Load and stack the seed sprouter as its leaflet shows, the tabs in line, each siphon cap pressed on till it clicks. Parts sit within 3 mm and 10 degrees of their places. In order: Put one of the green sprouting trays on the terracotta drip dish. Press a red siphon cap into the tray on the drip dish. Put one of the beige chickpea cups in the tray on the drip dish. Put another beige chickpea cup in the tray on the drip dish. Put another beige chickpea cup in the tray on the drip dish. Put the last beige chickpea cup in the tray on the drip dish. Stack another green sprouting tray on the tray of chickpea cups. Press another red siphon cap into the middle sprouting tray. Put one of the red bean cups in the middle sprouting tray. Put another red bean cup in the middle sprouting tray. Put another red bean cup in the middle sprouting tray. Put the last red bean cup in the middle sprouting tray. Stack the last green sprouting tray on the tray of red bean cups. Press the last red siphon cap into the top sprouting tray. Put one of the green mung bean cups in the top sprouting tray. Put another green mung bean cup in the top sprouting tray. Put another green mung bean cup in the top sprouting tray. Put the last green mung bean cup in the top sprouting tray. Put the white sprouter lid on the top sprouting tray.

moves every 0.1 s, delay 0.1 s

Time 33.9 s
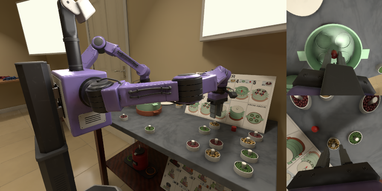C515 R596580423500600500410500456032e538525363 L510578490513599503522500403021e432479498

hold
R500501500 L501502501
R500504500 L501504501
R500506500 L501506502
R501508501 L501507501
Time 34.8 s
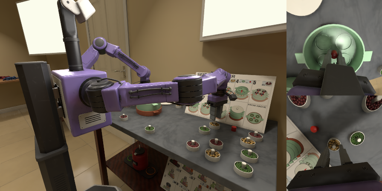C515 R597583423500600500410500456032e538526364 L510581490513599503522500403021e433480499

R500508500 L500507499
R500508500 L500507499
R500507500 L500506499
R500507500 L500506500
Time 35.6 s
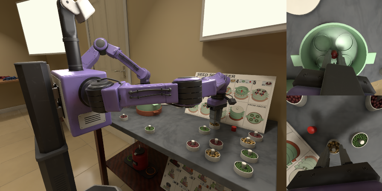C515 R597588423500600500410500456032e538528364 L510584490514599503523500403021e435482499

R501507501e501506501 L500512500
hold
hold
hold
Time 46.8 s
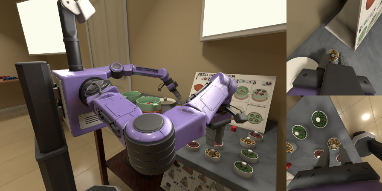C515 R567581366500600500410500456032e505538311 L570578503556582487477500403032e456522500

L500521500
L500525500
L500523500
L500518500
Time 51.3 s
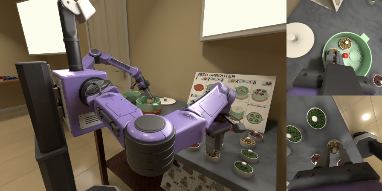C515 R567589366500600500410500456032e505538311 L516575500551582473453500412011e412497530

L500507500
L500505500
R499500500 L500503500
hold
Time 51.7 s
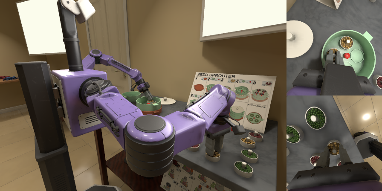C515 R567590366500600500410500456032e504538311 L516578500551582473453500412011e413498530

hold
hold
R500500500500500500468 L500500500500500500515
hold
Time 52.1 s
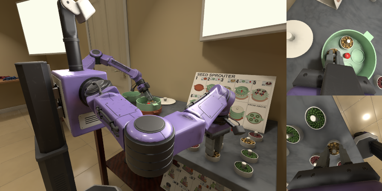C515 R567590366500600500410500456032e504539311 L516579500551582473453500412011e413498530

hold
hold
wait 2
R500494501 L499495500
R499485502 L499486500
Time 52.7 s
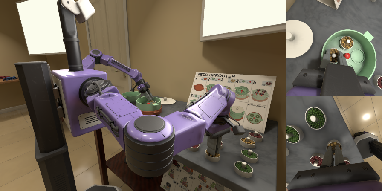C515 R567590366500600500410500456011e504538311 L516579500551582473453500412026e413498530

R495472509 L497477508501503501500
R489460520 L492472521504506503500
R481456534 L487474538507511506500
R474458546 L482483552510514509500
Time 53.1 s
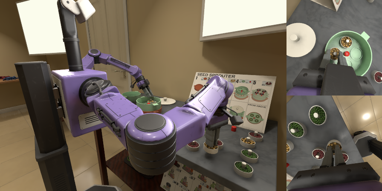C515 R565581370500600500410500456011e505538311 L514572504548584474450501414026e411497530

R469466554 L480491560511516511500
R467473559 L479498564512517512500
R465478562 L478501565512518512500e503512505
R464482563 L478503566512518511500
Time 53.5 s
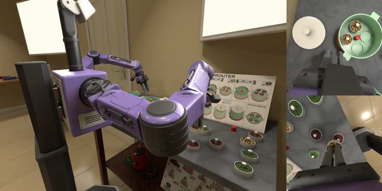C515 R556570387500600499410500456011e512533316 L508568523534591477435505424026e408499532

R463485564 L477504566512518511500
R463488565 L477505567513518511500
R463490565 L478506566513518512500
R463492565e528476549 L478507566513518512500
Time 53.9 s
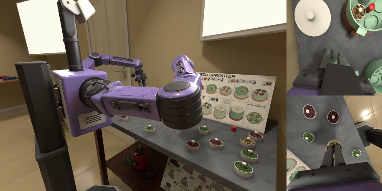C515 R544565408500600499410500456011e522525327 L501569545518597484420506440026e410502533

R463493565 L479509563512517511500
R463494566 L481511559511515510500
R462495566 L485512548510512508500
R462495566e513478565 L489514534507509506500
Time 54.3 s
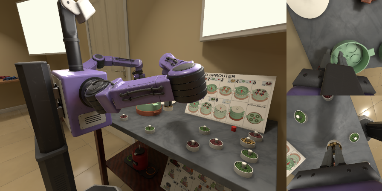C515 R532563430500600499410499456011e531517344 L495572565505600495410502457026e415506533

R462496566e509483567 L493512520505506504500
R463498566e504486568
R463500566e499488569
R463501566e493489570
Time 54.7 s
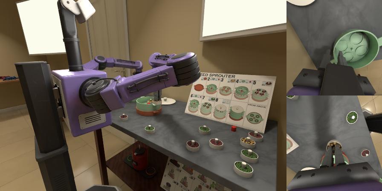C515 R521562451500600499410499456011e535510366 L492576572500600500407500463026e419509533

R464504563e490494566
R467508557e487498560 L500500500
R473512546e488503548
R482514532
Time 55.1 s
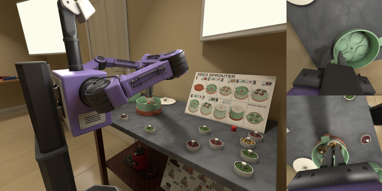C515 R509563471500600499410499456011e532507388 L492576572500600500407500463026e419509533

R489513519
R495509509
R498504504501500500500
hold
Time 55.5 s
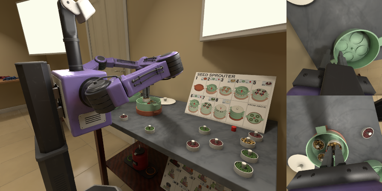C515 R506567477500600499410500456011e530508397 L492576572500600500407500463026e419509533

hold
hold
R501507499
R501515499
R501523498
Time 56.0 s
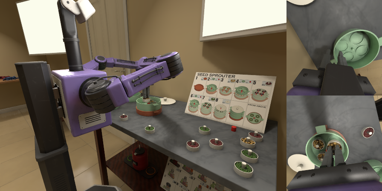C515 R506567478500600500410500456011e530509397 L492576572500600500407500463026e419509533

R500527499e504515502
R500525499e504515501
R500522500e503513502
R500515500e502509501
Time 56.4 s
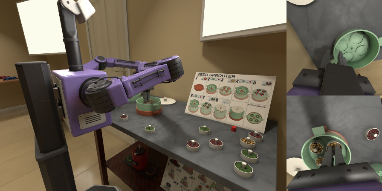C515 R506575477500600500410500456011e531513398 L492576572500600500407500463026e419509533

R500511500
R499507500
R500505500
hold
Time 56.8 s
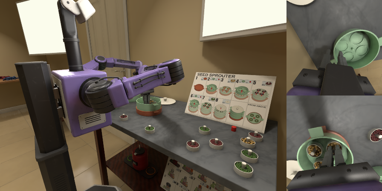C515 R506580477500600500410500456011e532515398 L492576572500600500407500463026e419509533

R500502499
hold
hold
hold
R500501500500500500515
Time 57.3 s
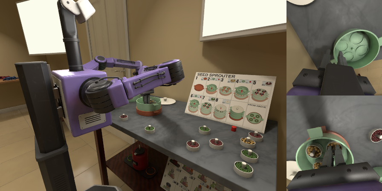C515 R506580477500600500410500456011e532516398 L492576572500600500407500463026e419509533

hold
hold
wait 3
R500498500
R500490500
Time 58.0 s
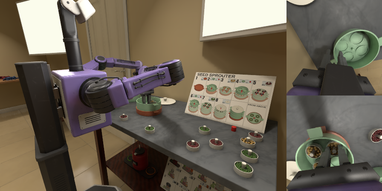C515 R506581477500600500410500456026e532516398 L492576572500600500407500463026e419509533

R501481499
R509471491
R520466482e505487476
R534470471e509492463
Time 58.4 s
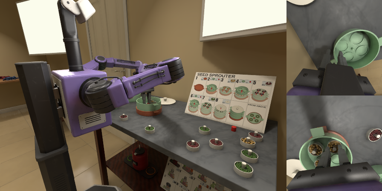C515 R507576477500600500410500456026e532513397 L492576572500600500407500463026e419509533

R544479462e511498456
R550489457e511503450
R552495455500500500506e509506449
R553499454e507510449
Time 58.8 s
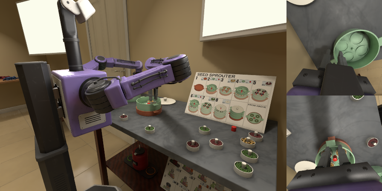C515 R519568466500600500410500456026e535511383 L492576572500600500407500463026e419509533

R553500454e504512451
R553502453e501512454
R553504454e499513457
R554505454e497513459
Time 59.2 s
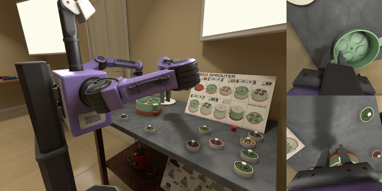C515 R536567451500600501410500456032e537515367 L492576572500600500407500463026e419509533

R553506454e496513464
R553506454e495513467
R553506454e495513472
R552506454e494511474
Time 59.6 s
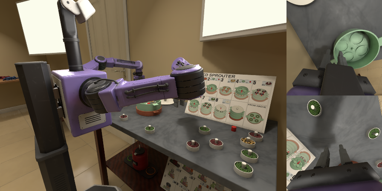C515 R553569436500600501410500456032e535519354 L492576572500600500407500463026e419509533

R552507454e494511477
R552507454e495509482
R552507454e496509486
R552507454
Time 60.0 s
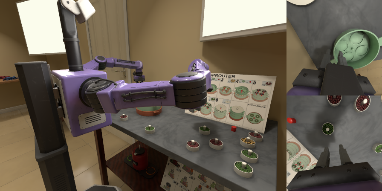C515 R570571421499600501410500456032e533523346 L492576572500600500407500463026e419509533

R552508455
R552508455
R552509455499500499500
R552509455
